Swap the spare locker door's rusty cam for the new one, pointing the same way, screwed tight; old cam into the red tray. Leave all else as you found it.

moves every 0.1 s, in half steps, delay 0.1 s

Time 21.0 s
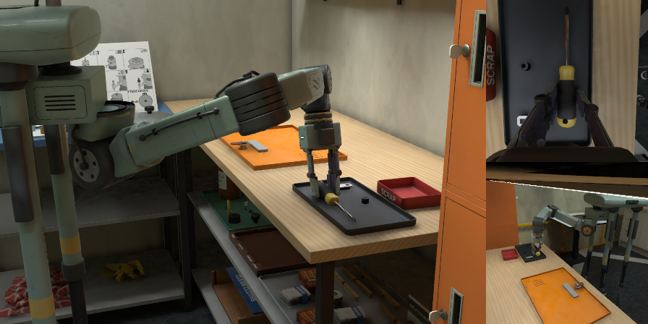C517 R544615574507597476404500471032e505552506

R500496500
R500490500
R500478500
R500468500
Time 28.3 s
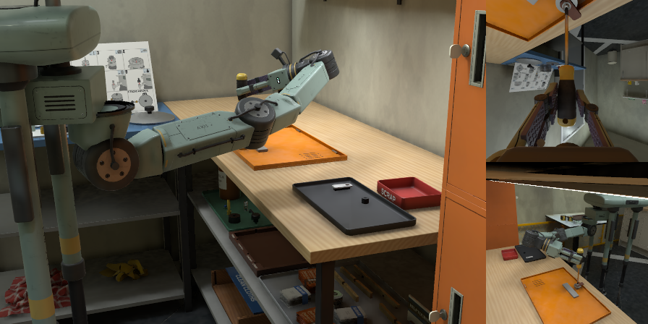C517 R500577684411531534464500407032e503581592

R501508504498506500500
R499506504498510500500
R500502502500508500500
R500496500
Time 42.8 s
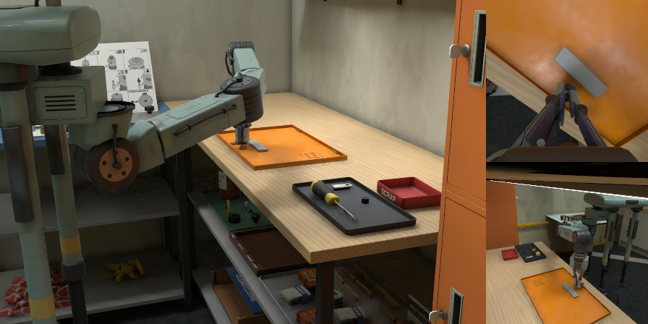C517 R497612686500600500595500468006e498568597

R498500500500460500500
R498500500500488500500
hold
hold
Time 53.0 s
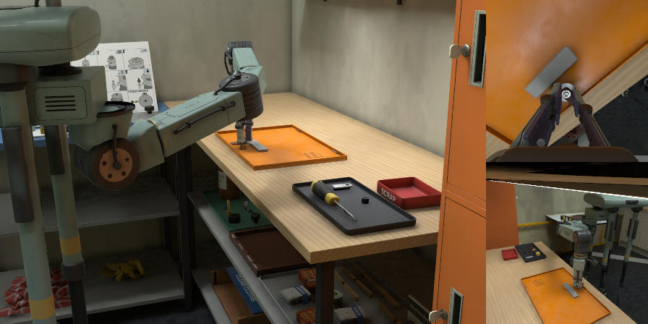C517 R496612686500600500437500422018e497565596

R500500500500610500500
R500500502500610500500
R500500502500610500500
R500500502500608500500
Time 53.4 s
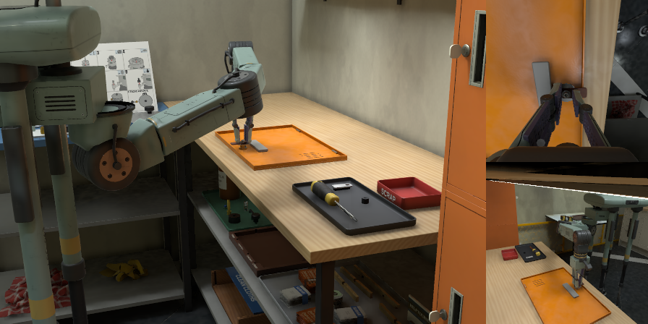C517 R496612686500600499400500495018e497564597

R500500502502608498500
R500500502502610498500
R500500500500610500500
R502500500500608502500
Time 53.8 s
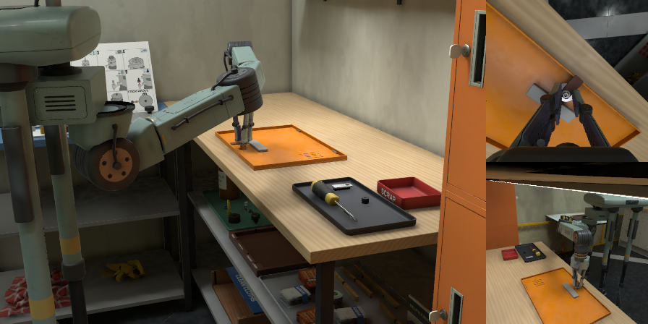C517 R496612686500600500429500570018e496562596

R502498500500608500500
R500500500500610500500
R500500500500610500500
R502500500500610500500
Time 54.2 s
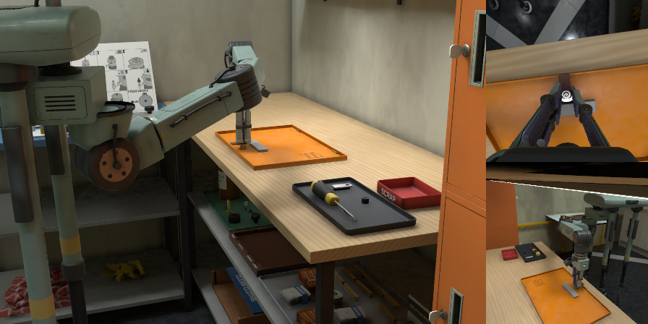C517 R497612686500600500504500600018e496560596

R502500500500610500500
R500500500500610500500
R500500500500610500500
R502500498500608500500
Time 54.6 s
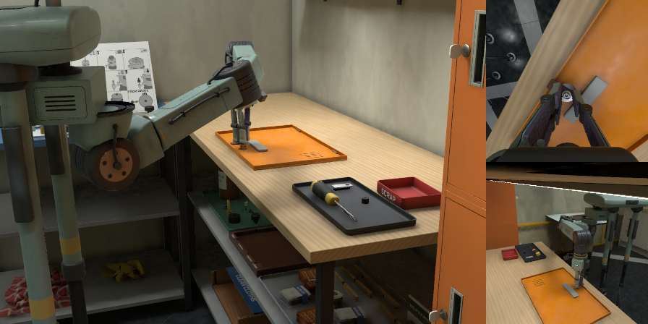C517 R497612686500600500576500564018e495558596

R502498498500584500500
R500498500500540500500
R498500500500510500500
R500502500
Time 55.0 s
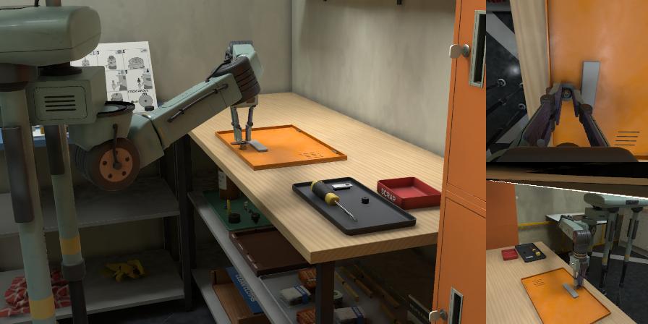C517 R497612686500600500595500531018e494556596

hold
hold
R500500500500500500489
hold
hold
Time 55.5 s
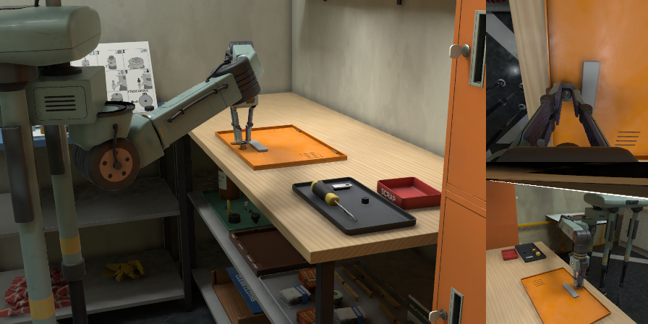C517 R497612686500600500595500531017e494557596

hold
hold
R500500500500500500497
hold
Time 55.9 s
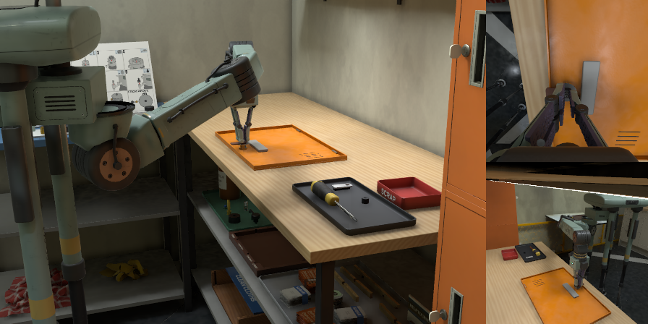C517 R497612686500600500595500531008e494557596

hold
R500500500500492500500
R500500500500454500500
R500500502500412500500
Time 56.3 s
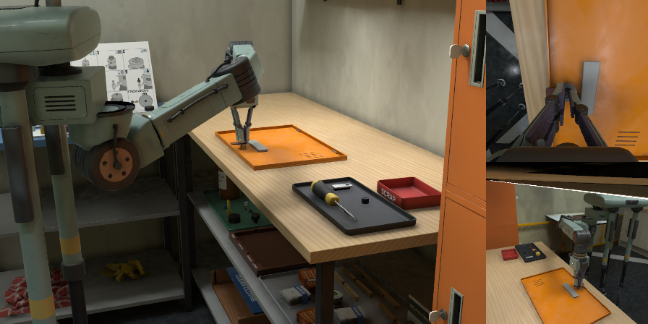C517 R497612686500600500593500537007e495557596

R498500502500392500500
R498500502500390500500
R498500502500390500500
R498500500500392500500
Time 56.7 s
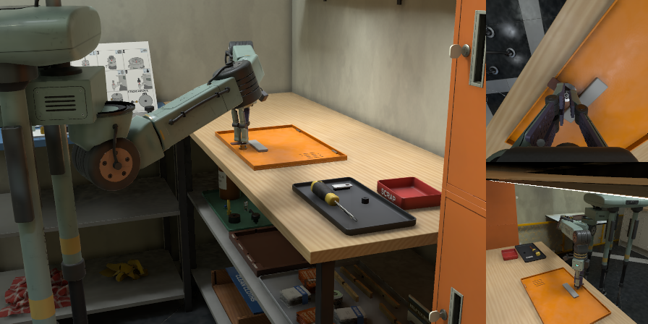C517 R497612686500600500539500592007e495559596

R498500500500390500500
R498500500500390500500
R498500500500390500500
R498500500500388500500
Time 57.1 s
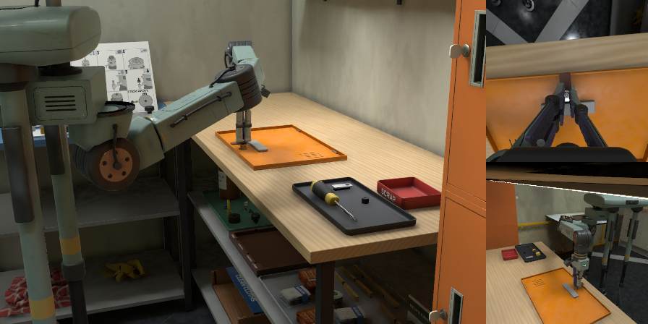C517 R497612686500600500458500591007e496561596

R498500500500392502500
R498500500500390502500
R498500500500392500500
R498500500500388500500
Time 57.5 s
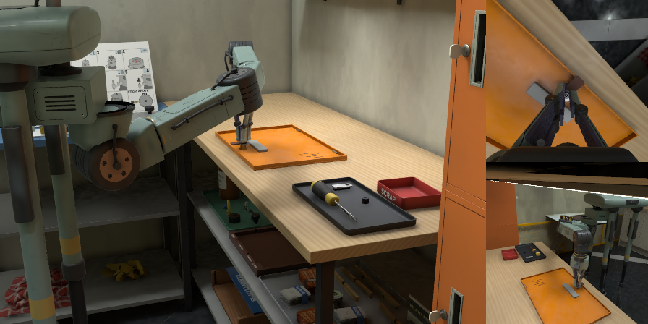C517 R497612686500600500405500530007e497563596

R498500500500392500500
R498500498500392500500
R500500498500388500500
R500500500500388502500
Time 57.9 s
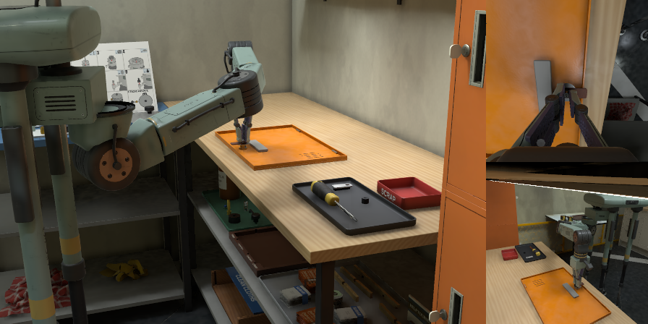C517 R497611686501600500414501450007e497565596

R500500500500392502500
R500500500500390500500
R500500500500390500500
R500500500500388500500
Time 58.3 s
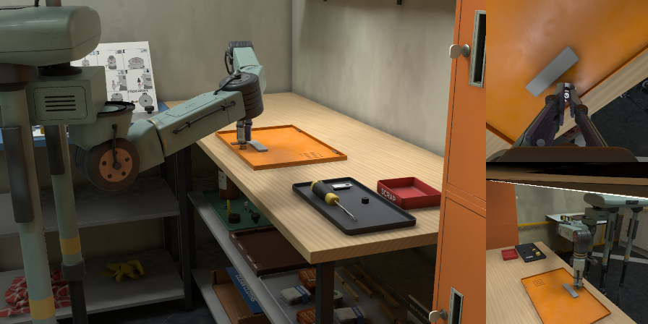C517 R497611685500600500479500402007e497566596

R500500500500392500500
R500500500500390500500
R500500500498392500500
R500500502498390500500
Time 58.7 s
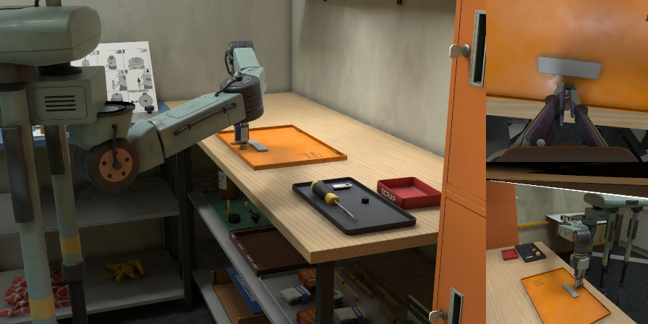C517 R497611685500600500558500419007e497567597

R500500502500390500500
R500500502500398500500
R500500502500436500500
hold
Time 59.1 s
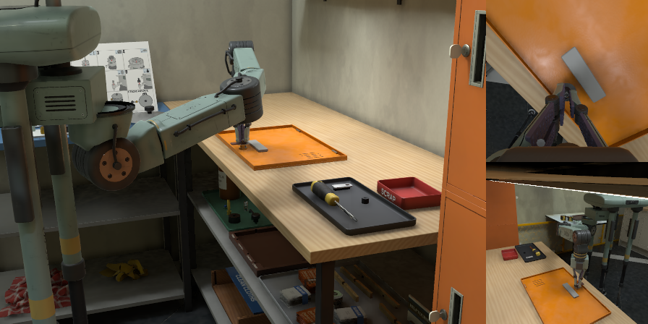C517 R497611686500600500598500481007e497568597

hold
R500500500500500500500
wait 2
R500500500500502500512
hold
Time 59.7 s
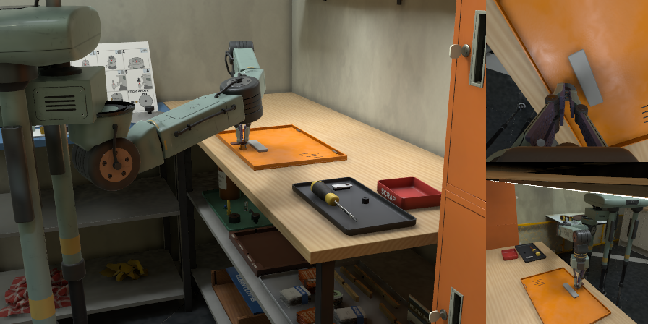C517 R497611686500600500599500485007e497568597

R500500500500500500500
hold
R500500500500508500500
R500500500500546500500
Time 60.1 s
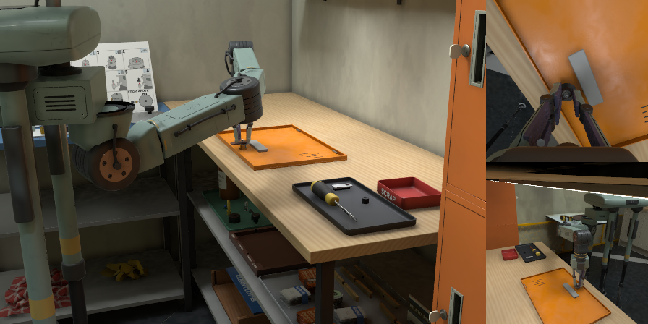C517 R497611686500600500599500484019e497568597

R500500500500586500500
R498500500500604500500
R498500498500610500500
R500500498502610500500
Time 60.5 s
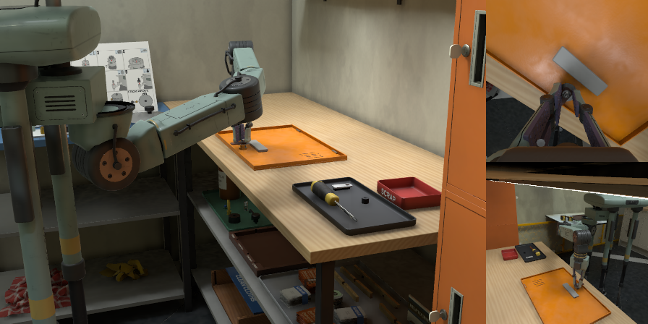C517 R497611686500600500569500428019e497567597

R500500500502608500500
R500500500500610500500
R498500500500610500500e500502502
R498500500500608500500
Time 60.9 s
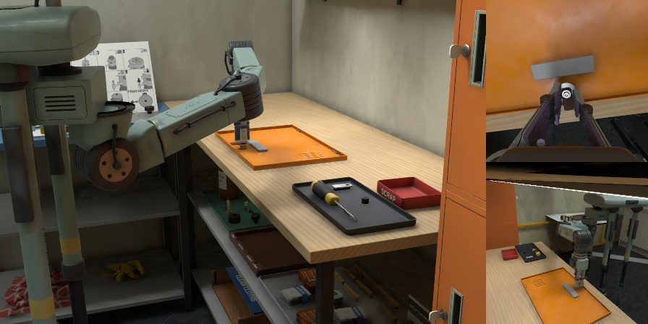C517 R497611685500600500493500400019e497566596

R500500500500608500500
R500498502500608500500
R498500502502608500500
R498502500502608500500
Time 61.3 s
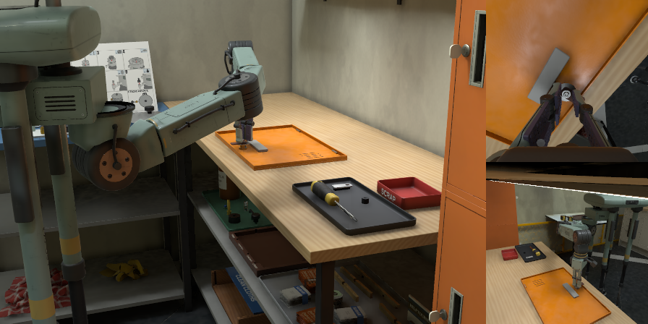C517 R496611686500600500422500437019e497565596

R500500500500610500500
R500498502500610500500
R500500502500608500500
R502500500500608500500
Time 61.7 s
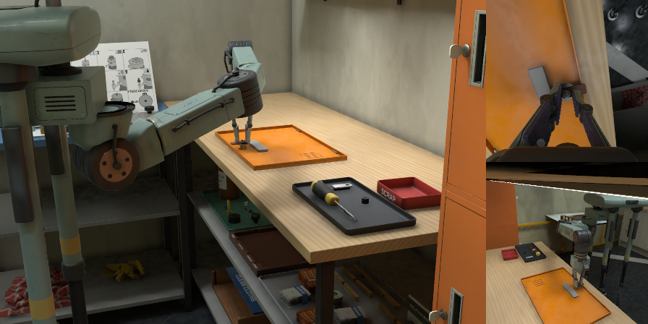C517 R496611686500600500401500515019e497563596

R500500500500612500500
R500500502500612500500
R502500502500610500500
R502500500502608500500
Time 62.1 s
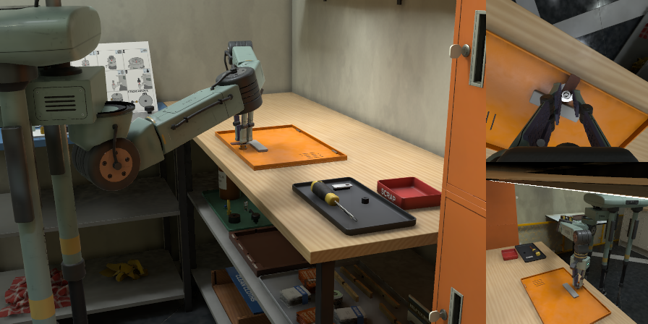C517 R496611686500600500446500584019e496562597

R500500500500608500500
R502500500500610500500
R500500500500608500500
R502500498500610500500
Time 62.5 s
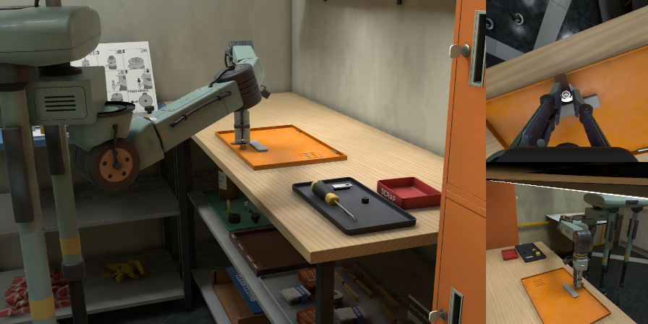C517 R497612686500600500525500597019e495559596

R500498500500608500500
R500500500500608500500
R500500498500602500500
R500500498500564500500
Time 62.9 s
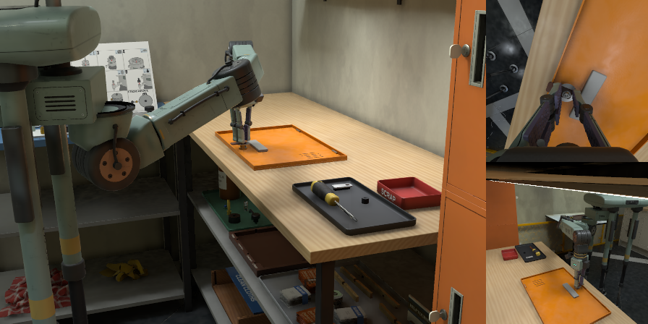C517 R497611686500600500588500548019e495557596

hold
R500500500
hold
R500500500500500500488
hold
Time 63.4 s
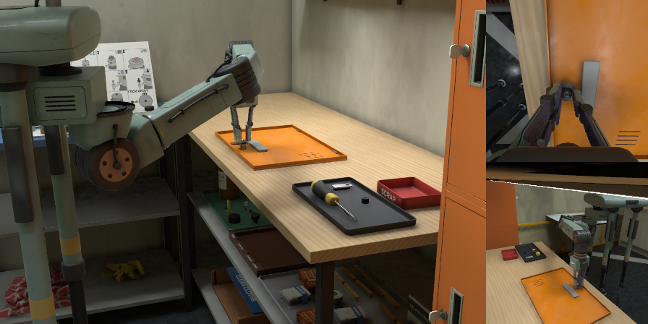C517 R497611686500600500595500530019e495557596

hold
hold
hold
hold
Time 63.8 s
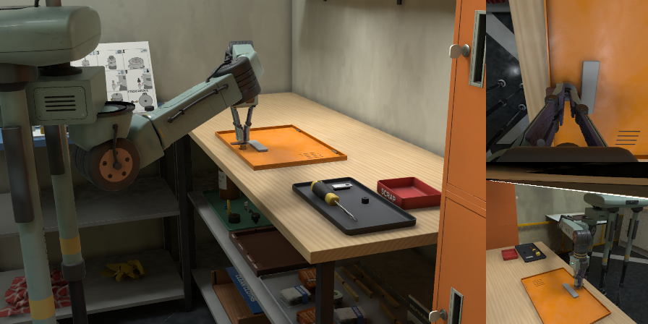C517 R497611686500600500595500530008e495557596

R500500500500492500497
R500500500500454500500
R500500502500412500500
R498500502500396500500
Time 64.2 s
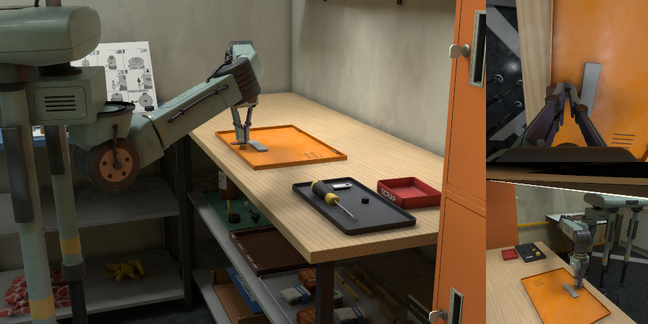C517 R497611686500600500585500553007e495558596

R498500502500392500500
R498500502500388500500
R498500500500390500500
R498500500500392500500
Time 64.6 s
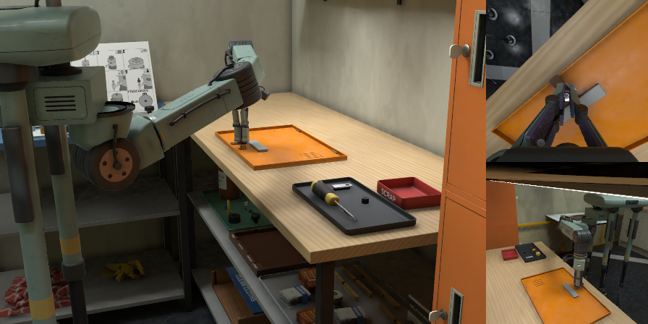C517 R497611686500600500518500598007e496560596

R498500500500392500500
R498500500500392500500
R498500500500392500500
R498500500500388500500
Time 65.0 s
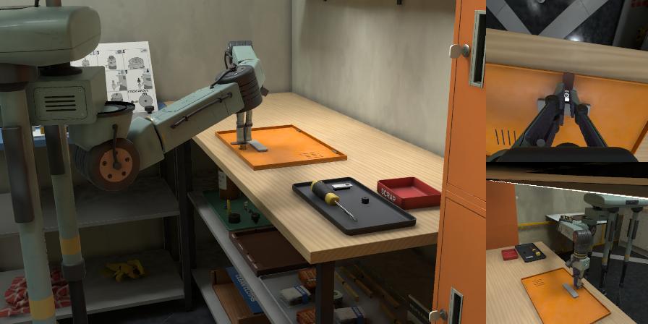C517 R497611686500600500441500580007e496562596

R498500500500390500500
R498500500500390500500
R498500500498392500500
R498500500498390500500
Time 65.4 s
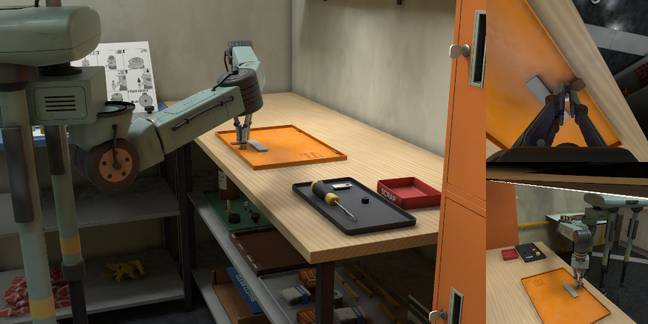C517 R497611686500600500401500510007e497564596

R500500498500388502500
R500500498500390502500
R500500500500390500500
R500500500500392500500
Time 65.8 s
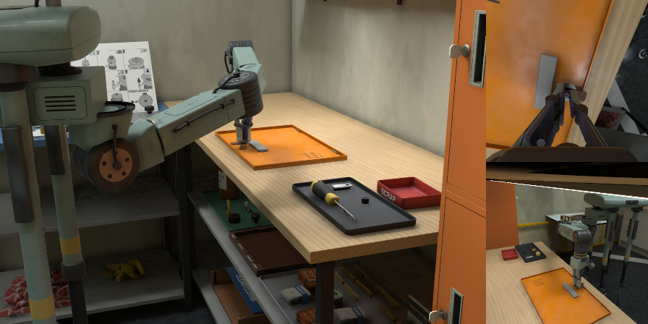C517 R497611686500600500426500433007e497565596

R500500500500390500500
R500500500500390500500
R500500500500390500500
R500500500500390500500
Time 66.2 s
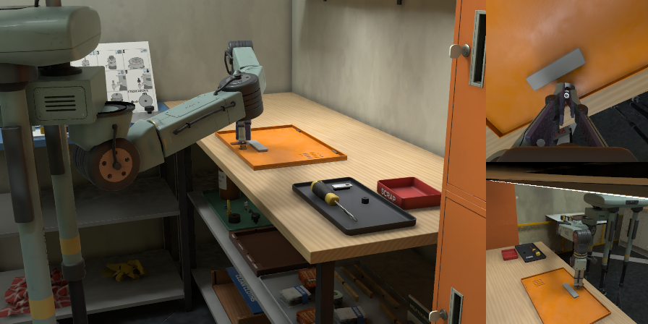C517 R497611685500600500500500400007e498566596

R500500500500390500500
R500500500498390500500
R500500502498392500500
R500500502500390500500
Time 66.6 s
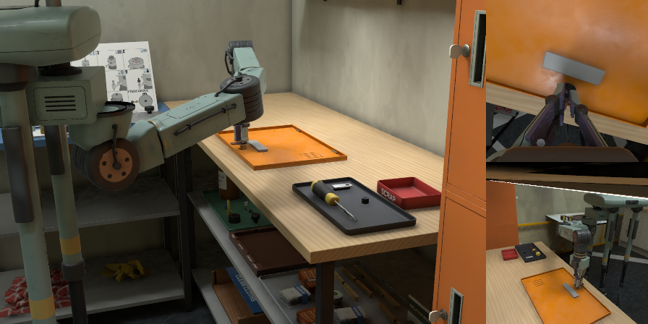C517 R497611686500600500574500432007e497567597

R500500502500396500500
R500500500500436500500
R500500500500478500500
hold
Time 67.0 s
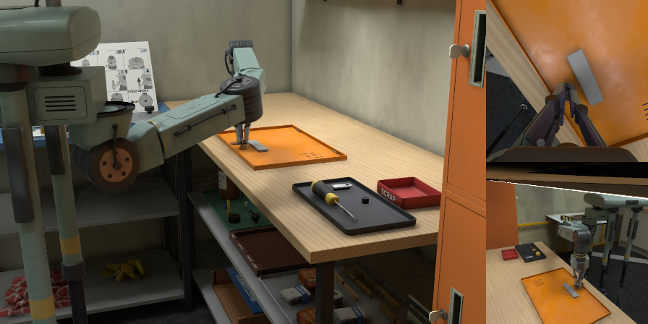C517 R497611686500600500599500485007e497568597

hold
R500500500500500500512
hold
hold
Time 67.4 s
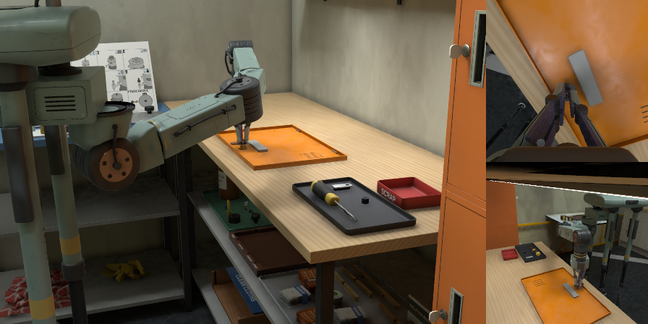C517 R497611686500600500599500486010e497568597

hold
hold
R500500500
R500500500500522500500
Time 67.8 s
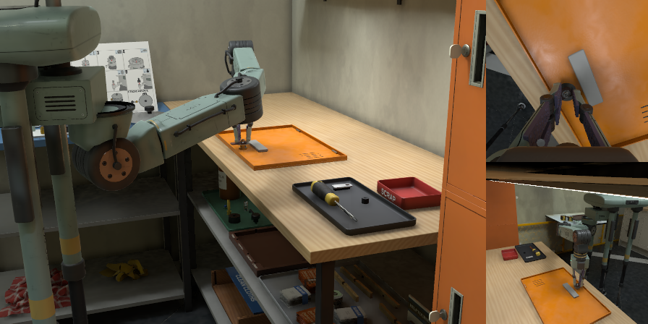C517 R497611686500600500599500486019e497568597

R500500500500560500500
R500500500500584500500
R498500500500592500500
R498500500500592500500
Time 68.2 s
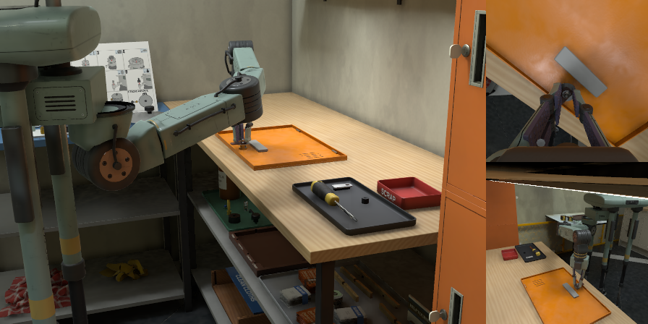C517 R497611686500600500576500435019e497567597

R500500500500592500500
R500500500502594500500
R498500500502594500500
R500498498500574500500e502504500
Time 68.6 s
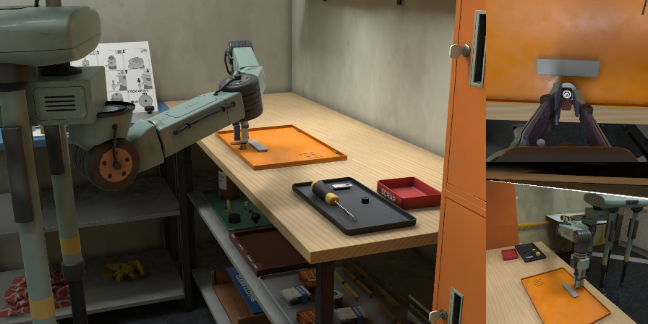C517 R497611686500600500516500401019e497566596

R500500500500536500500
R500502500
hold
hold
